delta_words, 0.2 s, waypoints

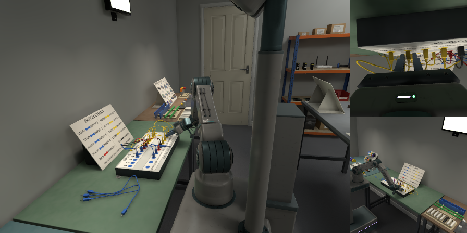R -75 568 1294, -83 53 19, -23 0 -97, 21. Base. Camera 639, -1 32 95, 100 5 0

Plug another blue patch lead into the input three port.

R right 1 up 2 tipleft 1 B500500500
